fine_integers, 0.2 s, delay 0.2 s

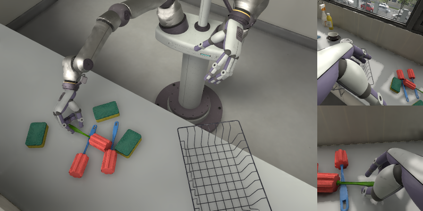R 834 -254 26, 35 56 -75, 91 -40 12, 8, tips 17 29 137, 24 71 138, 5 37 98, -11 30 88. L 598 160 340, 37 -58 -72, -80 -59 6, 106, tips 17 12 136, 28 -115 137, 5 -116 138, -18 -116 134. Camera 1186 264 956, -51 -23 -83, -40 92 0
83372,-25400,2605,-22340,-15207,-9228,837,1684,2906,13695,2424,7125,13832,550,3662,9809,-1087,3045,8795,59794,15982,33965,23379,-11454,8953,10560,1654,1210,13575,2840,-11490,13726,550,-11560,13783,-1765,-11604,13378

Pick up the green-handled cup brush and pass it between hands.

83880,-24677,1558,-22352,-15204,-9273,0,1691,3660,13699,2387,6137,13835,550,3669,9822,-1085,3126,8802,59798,15984,33962,23370,-11453,8951,10560,1652,1207,13576,2840,-11489,13726,550,-11557,13784,-1765,-11606,13377
